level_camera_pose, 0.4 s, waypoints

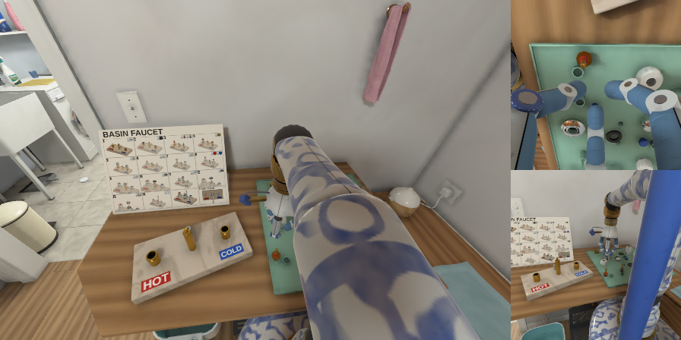R 65 436 305, -1 100 0, 39 0 92, 22, tips 0 -19 147, 16 9 146, -16 9 147. Base. Camera 571, 0 62 78, 100 0 0
R516609326499600500539500592022t500500500i500500500m500500500 B500500500

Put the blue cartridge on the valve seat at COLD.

R542620329500600500539500592022
